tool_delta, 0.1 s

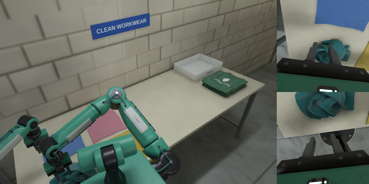R -410 826 481, 0 100 -2, 82 2 58, 42. L -586 826 641, 0 100 -1, 84 0 54, 31. Base. Camera 1025, -3 58 81, 100 5 0

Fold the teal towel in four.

R508521514500501489506 L500500500
